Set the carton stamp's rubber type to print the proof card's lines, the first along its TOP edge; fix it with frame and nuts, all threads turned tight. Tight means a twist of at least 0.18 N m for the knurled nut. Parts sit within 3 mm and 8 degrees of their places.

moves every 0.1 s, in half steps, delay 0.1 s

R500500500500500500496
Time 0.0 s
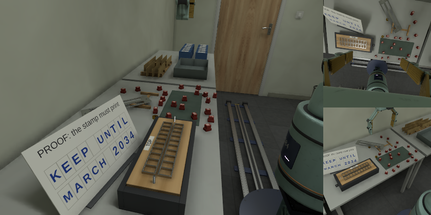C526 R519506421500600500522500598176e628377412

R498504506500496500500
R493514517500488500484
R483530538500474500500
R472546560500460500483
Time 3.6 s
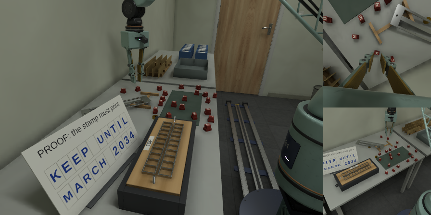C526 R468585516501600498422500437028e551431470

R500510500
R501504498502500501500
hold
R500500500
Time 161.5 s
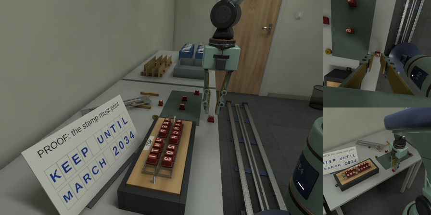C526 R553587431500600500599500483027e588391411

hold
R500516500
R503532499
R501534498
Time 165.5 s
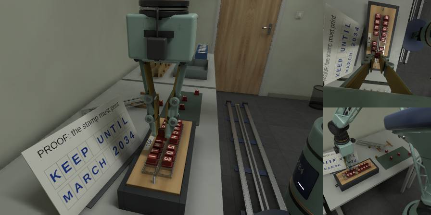C526 R499562349502600502598499478018e578392361

R482564474
R495556492
R499536497
R500518500
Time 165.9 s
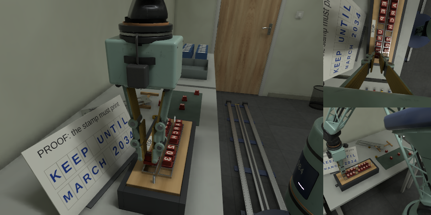C526 R494572341502600501597499477018e568398356

R500510500
hold
hold
hold
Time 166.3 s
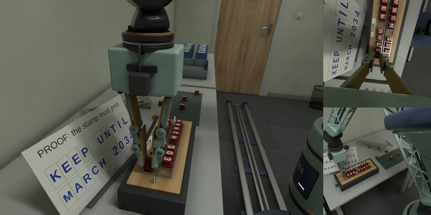C526 R494575341500600500597500477018e567399356

R500502500
R502504501
R502506501
R500508500
R500510500
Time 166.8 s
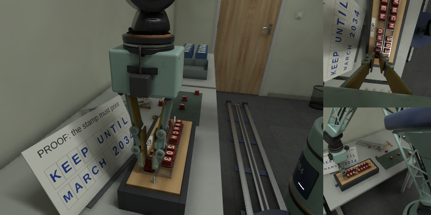C526 R494575341500600500597500477018e566399356

R500510500
R500508500
hold
hold
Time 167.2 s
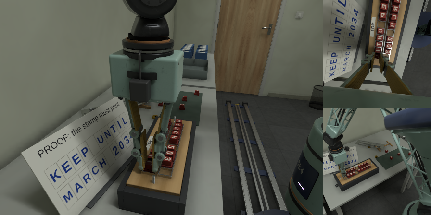C526 R494577341501600500597500477018e565400356

hold
R500502500500500500510
R500502500500500500506
hold
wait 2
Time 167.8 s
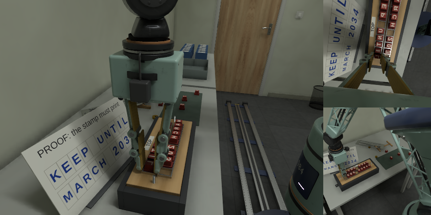C526 R494578341501600500597499477025e565400356

hold
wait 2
R500482500
R499464502500498500500
R502438518500492500500
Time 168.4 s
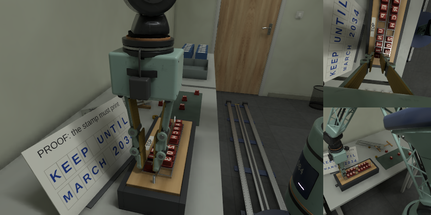C526 R494575341500600500597500477024e566399356

R502430544500484500500
R506454584500470500500
R506498618500456500500
R507522636501450498500
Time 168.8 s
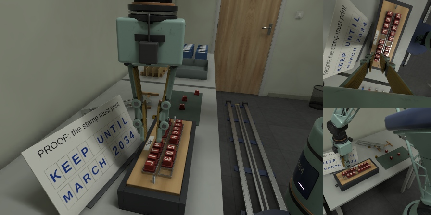C526 R495564354499600500600501495024e575393363

R510522639501450498500
R508522638503452499500
R507524636504452500500
R509522637506450500500
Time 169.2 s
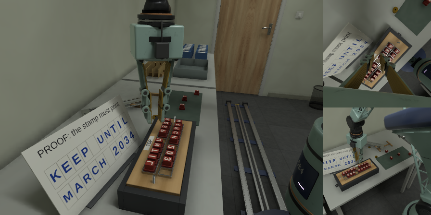C526 R497569383500600498595501532024e573394378

R508522638506450500500
R508522638506450500500
R508524638506450500503
R509522637506450500500
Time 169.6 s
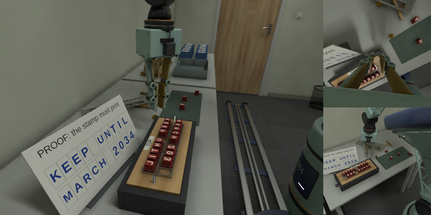C526 R498573412500600498576502565024e571397394

R511522637506450500500
R511522637506450500500
R509524637506450500500
R509522630506452500500
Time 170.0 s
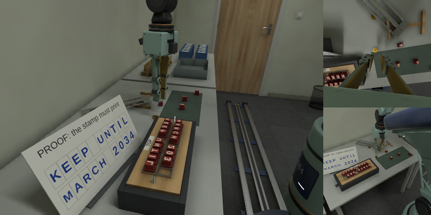C526 R500578442500600497546502589027e569401410

R508522623506456500500
R505522603506464500500
R504524577506472500500
R505526543506484500500
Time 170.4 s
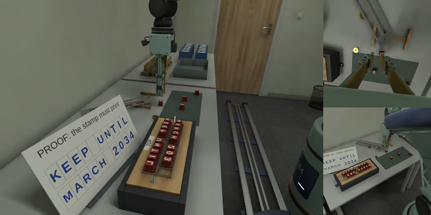C526 R501582466500600497517503598027e567407426

R502526518
R499520504
R500512500
hold
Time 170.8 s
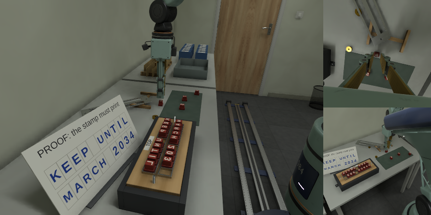C526 R502587469500600499513501599027e565410430

hold
hold
R501516498
R504532495
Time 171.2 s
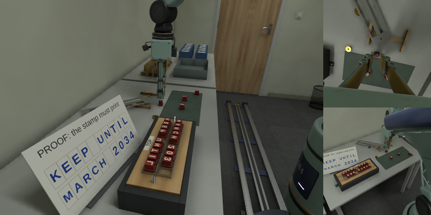C526 R502587469500600500513500599027e564410430

R503536497
R501524498
R500512500
R500504500
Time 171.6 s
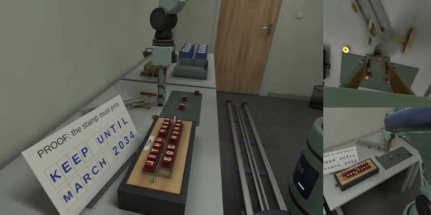C526 R502594469500600500513500599027e561413431

hold
R500500500500500500485
hold
hold
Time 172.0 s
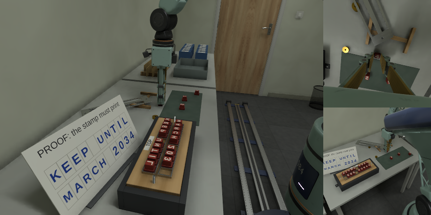C526 R502594469500600500513500599024e561414431

hold
hold
hold
R500484500500500500490
R499466497500502500500
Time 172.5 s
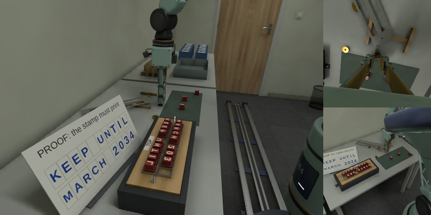C526 R502594469500600500513500599018e561414431

R499436487500506500500
R500418468500512500500
R503430426499526497500
R500460389499540497500
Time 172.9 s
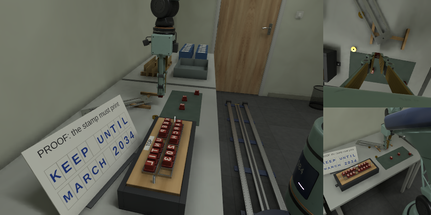C526 R502579464499600501520500598018e568406425

R500480369499546497500
R502478368498548499500
R502480368496548500500
R501482365494548500500
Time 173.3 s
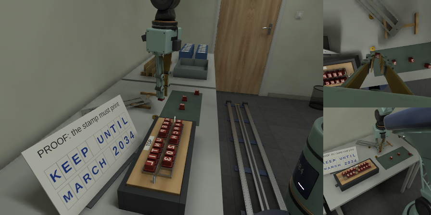C526 R503574436499600503553498585018e572398408

R501482365492548499500
R502482368493546497500
R502480368494546500500
R500482367494548500500
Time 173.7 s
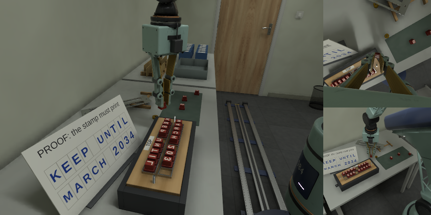C526 R503569407500600503579498561018e575394392

R503482366494548500500
R502482368494548500500
R503480366494548500500
R501482365494548500500
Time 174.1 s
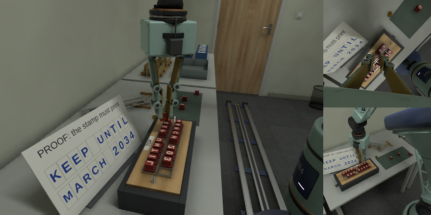C526 R503565379500600503596500528018e579391377

R500482367494548500500
R501484370492548499500
R502498379492544499500
R500518395494536500500
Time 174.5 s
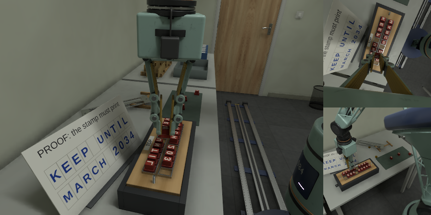C526 R504561350500600503600501492018e582390364

R498544433494522500500
R500560472494510500500
R500556496
R500536500
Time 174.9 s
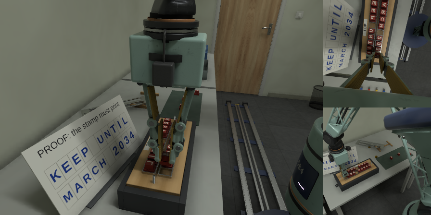C526 R504571338501600501598500478018e576394355

R500518500
R500510500
hold
hold
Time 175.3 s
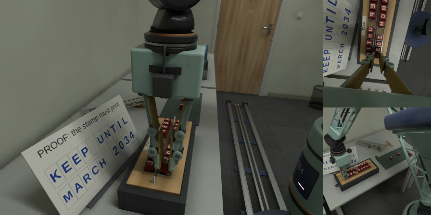C526 R503575338500600500598500478018e572396355

hold
R500502500
R500504500
R500506500
R500508500
R500510500
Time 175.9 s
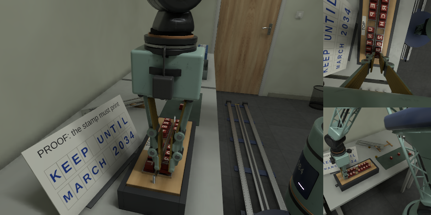C526 R503575338500600500598500478018e572396355

R500510500
R500508500
hold
hold
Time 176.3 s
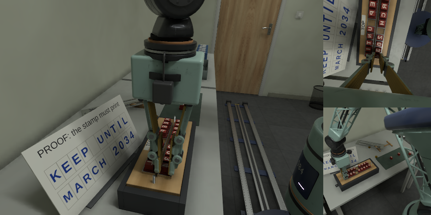C526 R503577338500600500598500478018e570397355

R500500500500500500510
R500500500500500500506
hold
hold
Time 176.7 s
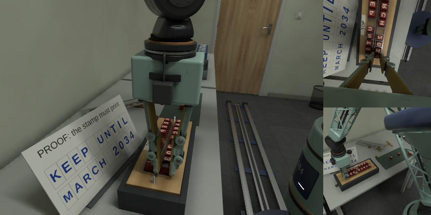C526 R503577338500600500598500478024e570397355

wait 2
R500486500
R502470507
R506464539500504500503
R509470576500508500505
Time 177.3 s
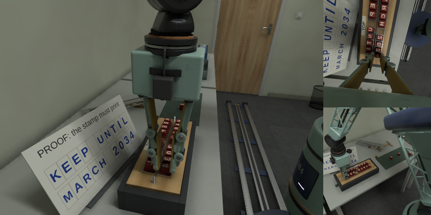C526 R504574339500600500598500478024e573395356

R514482608500512500500
R515494626501514498504
R516500635501516498500
R516500635503516499503
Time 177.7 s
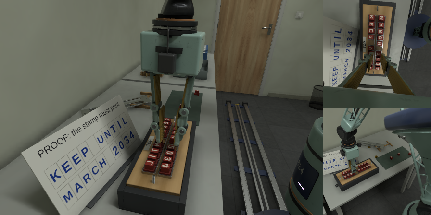C526 R506570360500600499595500470033e578392368

R510500635504516500500
R501504636507516498503
R486508634507520498500
R469512630508522497511
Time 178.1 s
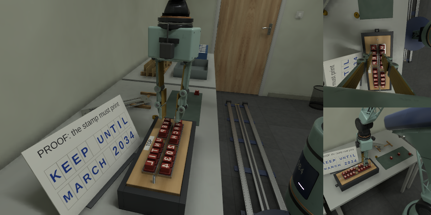C526 R508570389500600497591499459039e579391383

R446516623508524497500
R426518613508528497511
R411522601508530497500
R401524590509528499509
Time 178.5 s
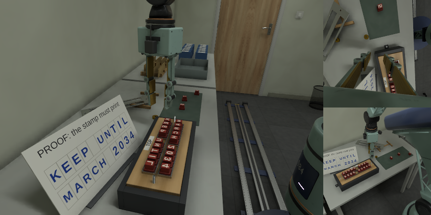C526 R498572415502600498582497443059e569398397

R393524583509528499500
R390524579508530501509
R390528579508530501500
R390526578508528501508
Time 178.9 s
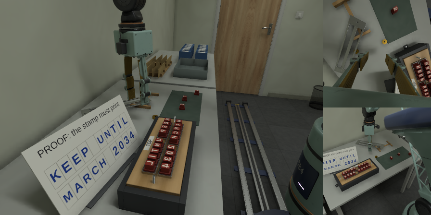C526 R475577434505600499567496426076e552411407

R394526575507526503500
R403524567507524503504
R423528554507520505500
R442536540505514504500
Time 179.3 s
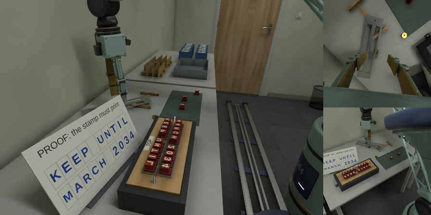C526 R454582450508600501551497414087e537428416

R468534522504508506500
R486530508504502506500
R498518499
R499512497
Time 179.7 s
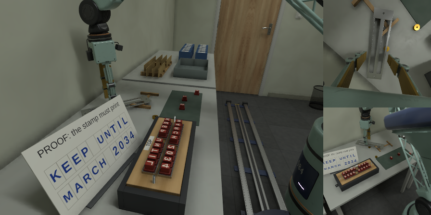C526 R446588455507600501544498410088e530437420

hold
hold
R500500500
hold
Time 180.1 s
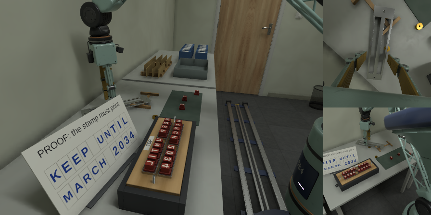C526 R446590455506600502545500411088e531437419

R500504500
R501514498
R501526496501500498500
R501530496
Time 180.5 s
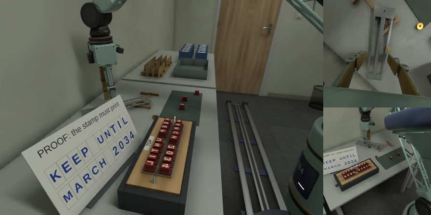C526 R446591455506600503545500411087e530437420

R501524498
R500512500
hold
R500500500
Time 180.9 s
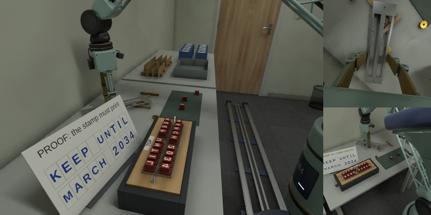C526 R446596455507600503545500411088e528440420

R500500500500502500478
hold
hold
hold
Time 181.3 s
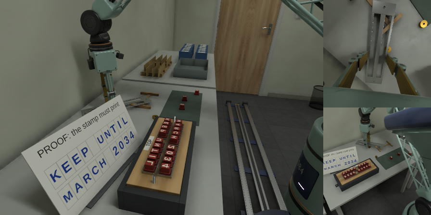C526 R446596455507600503544500410075e528440420

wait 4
R500490500
R500478500
R500466500
R500462500
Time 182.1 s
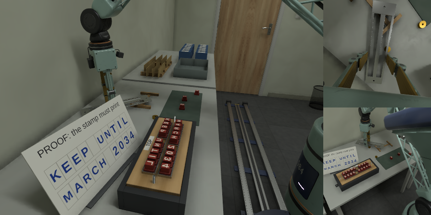C526 R446594455506600503544500410075e529439420

R500468500
R500480500
R500494500
hold
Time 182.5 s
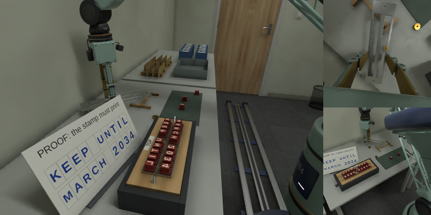C526 R446588455506600503544500410075e531435419

hold
R514496497500494500500
R531488493500488500500
R557478486499478502500
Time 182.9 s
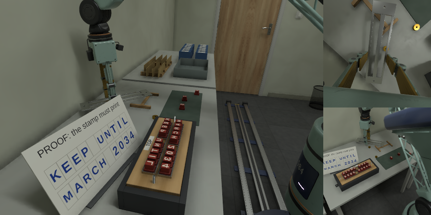C526 R447588454507600503545499411075e532435419

R581472480497470501500
R597468476496466500500
R605466474496464499500
R606464475495462496500
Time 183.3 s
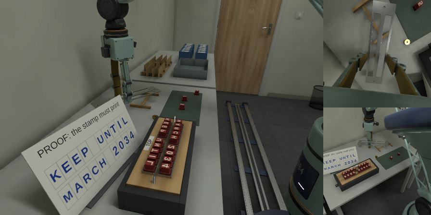C526 R463582450503600503563501423075e544421415

R605464474495462496500
R602466469495464496500
R600468459497464497500
R592470446497466497500
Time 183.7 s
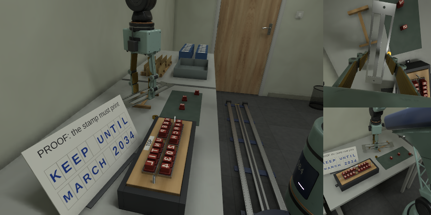C526 R486575444500600502583501444075e561406411

R578474432498470495500
R562480417498474495500
R545484406498478495500
R527490399495484496500
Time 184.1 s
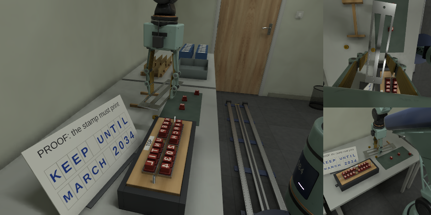C526 R503570430499600503594502465075e576395402

R512494397495490496500
R500500395495494496500
R494500395
R489500395496498499500
